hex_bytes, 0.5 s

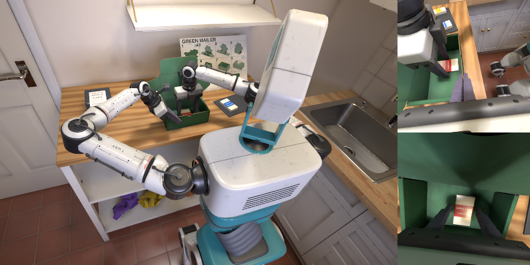R 10 747 865, 0 100 0, 93 0 38, 76. L -32 709 776, 57 79 24, 38 0 -93, 3. Base. Camera 767, 7 71 70, 100 -9 0

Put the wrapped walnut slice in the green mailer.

81593239180580579868A800800800800800800FFD800800800
